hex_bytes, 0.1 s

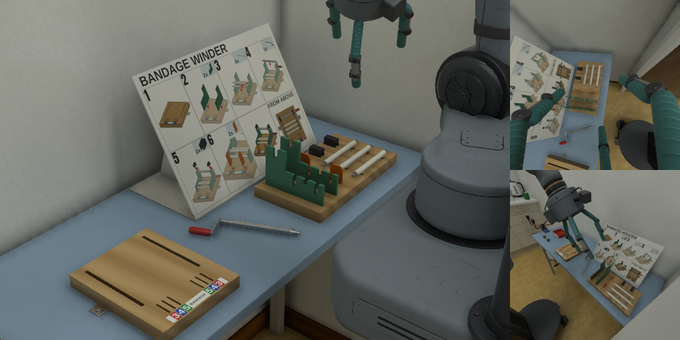R 194 432 1176, 13 86 50, 96 -23 13, 117. Base. Camera 766, 0 49 87, 100 0 0

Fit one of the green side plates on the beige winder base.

8157C37FE87280B8C765B800800800
